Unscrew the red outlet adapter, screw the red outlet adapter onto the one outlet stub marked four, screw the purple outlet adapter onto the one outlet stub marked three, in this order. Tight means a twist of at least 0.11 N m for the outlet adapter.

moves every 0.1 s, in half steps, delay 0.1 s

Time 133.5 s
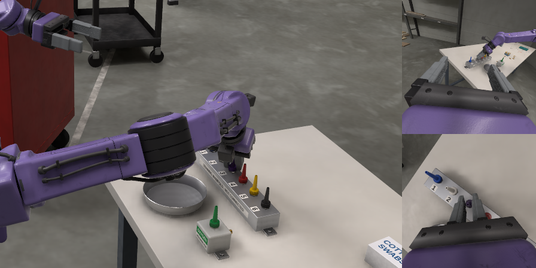C528 R533691581524585547590499456019e493621479 L444643636595510471471500404094e317656618

R505500494500594500500
R505500494500594500500
R505500494500594500500
R503500493500594500500
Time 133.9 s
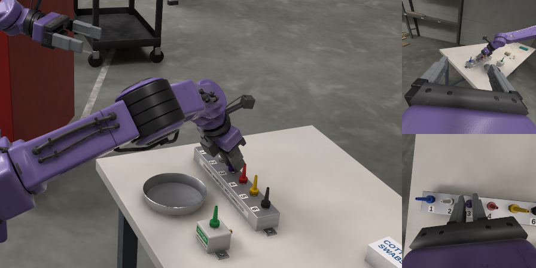C528 R534691580545585528554499416019e486614490 L444643636595510471471500404094e317656618

R503500493502594499500
R501500492502594499500
R501500492502594499500
R500500493502592499500
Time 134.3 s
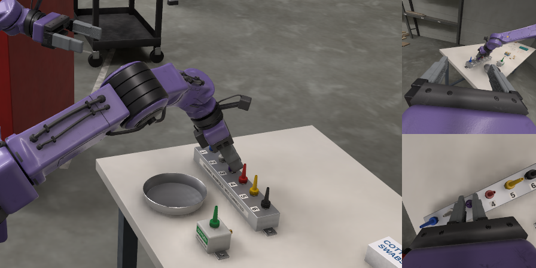C528 R535691579553585500501499400019e479616504 L444643636595511471471500404094e317656618

R500500493502580499500
R499500496502562499500
R498500497502538499500
hold
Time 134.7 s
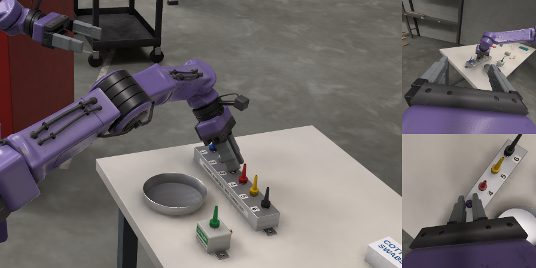C528 R535691578549585479462499407019e472627515 L445643636595511471471500404094e317656618

hold
hold
hold
R501500502500484500510
R501500502500464500509e518452467
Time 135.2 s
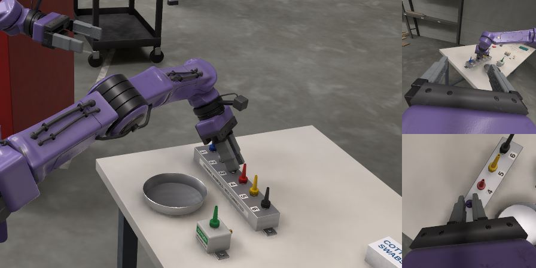C528 R535691578549585479461499408023e472627516 L445643636595511471471500404094e317656618

R502500503500436500500
R501500504501416502500
R499500508501404502500
R497498510501398502500
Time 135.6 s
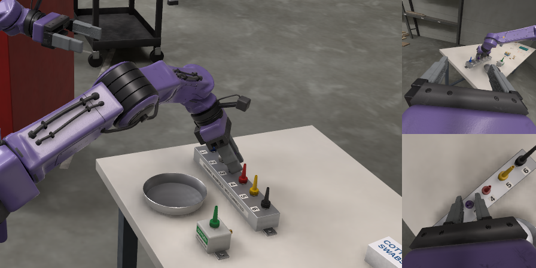C528 R535691579553585501504499400029e478616504 L444643636595510471471500404094e317656618

R496498508501396502500
R496498508501396502500
R495500506501396502500
R495500506501398502500
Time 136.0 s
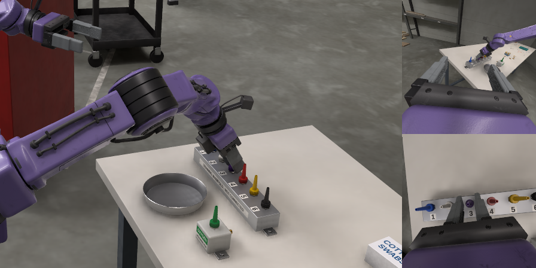C528 R534691580542585531560499420028e487614489 L444643636595510471471500404094e317656618

R496500505501398502500
R495500504500398500500
R497502502500396500500
R496502501501396502500
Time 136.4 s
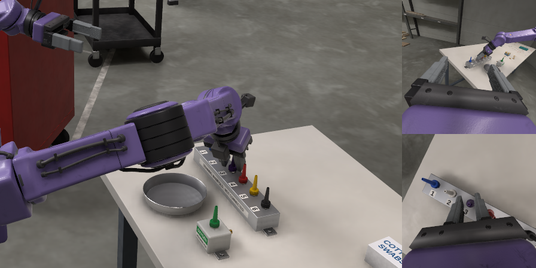C528 R533691581518586549595499468028e494623478 L444643636595511471471500404094e317656618

R494502499501396502500
R493502497502398503500
R492500499503410500500
R493500500503428500500
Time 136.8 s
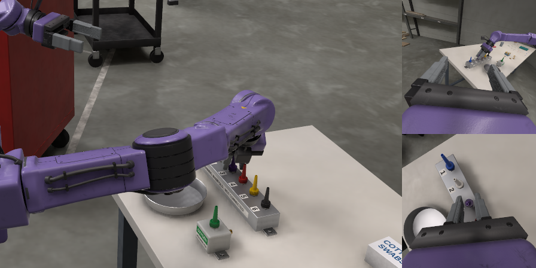C528 R532691581487585550597500525028e494634483 L445643636595511471471500404094e317656618

R493498500503452500500
R497500500500474500472
R500500500500502500500
R503502500499528498500
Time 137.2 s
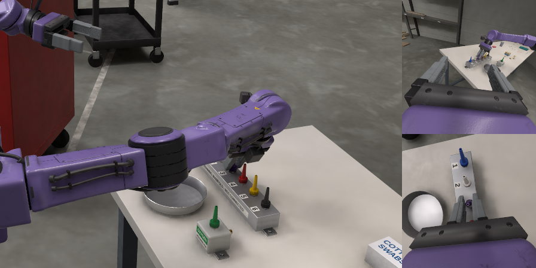C528 R531691581477585547590500544019e492637489 L444643636595511471471500404094e317656618

R506502501500554500500
R506502501500574500500
R507502500500586500500e509450444
R507502500500590500500
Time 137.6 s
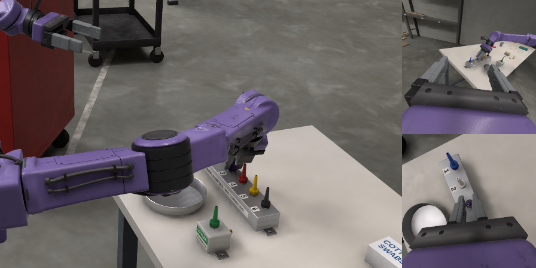C528 R532691581496585553600499508019e495632479 L444643635595510471471500404094e317656618

R509502499500592500500
R508502497500592500500
R508502497500592500500
R506500495500592500500
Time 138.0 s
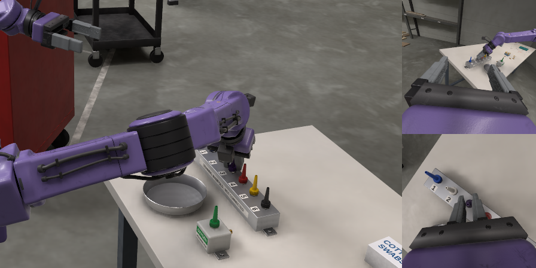C528 R533691581524585547590499456019e492620480 L444643636595510471471500404094e317656618

R506500495500592500500
R505500494500592500500
R505500494500592500500
R503500493500592500500
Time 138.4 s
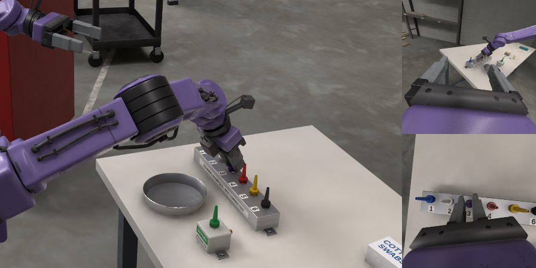C528 R534691580545585528554499416019e486613491 L444643636595510471471500404094e317656618

R503500493502594499500
R503502493502594499500
R501502492502594499500
R501502492502590499500
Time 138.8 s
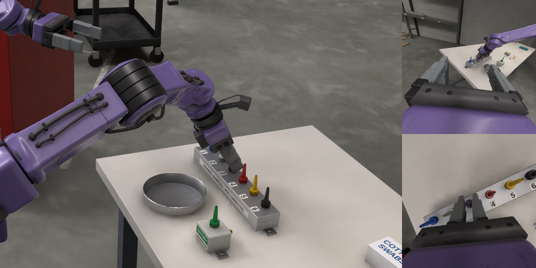C528 R535691579553585500502499400019e478616505 L444643636595510471471500404094e317656618

R500502493502578499500
R499500496502562499500
R498500497502538499500
R499500498
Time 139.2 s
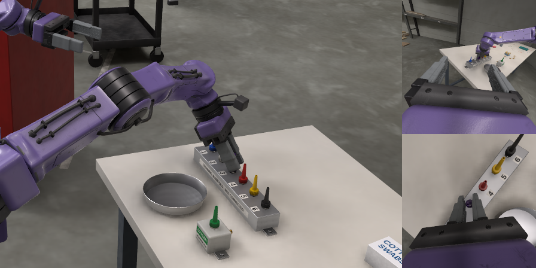C528 R534691578550585480464499407019e472625515 L445643636595511471471500404094e317656618

R500500500500506500500
hold
hold
hold
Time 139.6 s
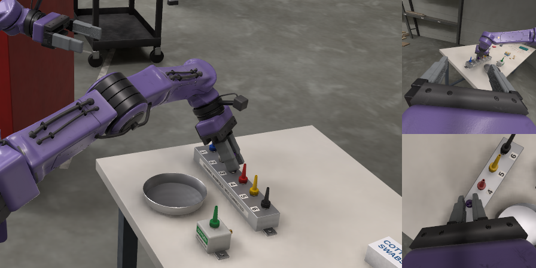C528 R534691578549585479461499408019e471627516 L444643636595511471471500404094e317656618

hold
R501502502500482500510
R501502502500460500509
R504500505501430502500
R502498506501408502500
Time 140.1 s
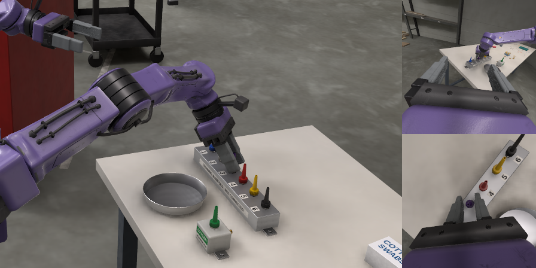C528 R535691578552584488479499402028e475621511 L444643636595510471471500404094e317656618

R499498508501392502500
R494498509501386502500
R494500509501384502500
R494500509501384502500
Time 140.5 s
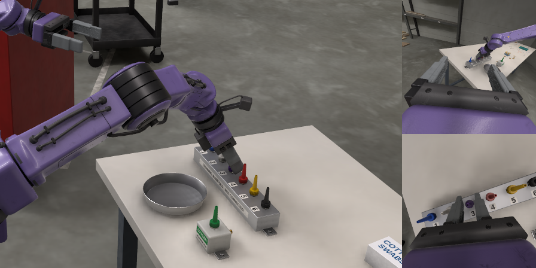C528 R534691580548585521542499409028e484613494 L444643636595510471471500404094e317656618

R495500506501384502500
R494500505501386502500
R495500504501386502500
R494500502501386502500
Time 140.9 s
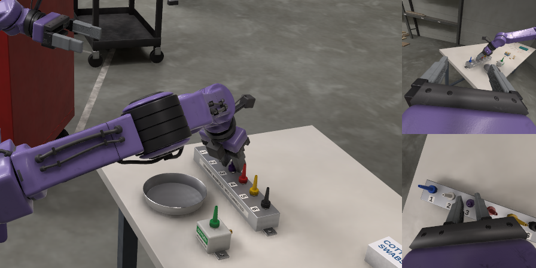C528 R533691581524586546589499455028e493621480 L444643636595511471471500404094e317656618

R496500501501384502500
R494502499501386502500
R493502497504400502500
R492502499504420502500
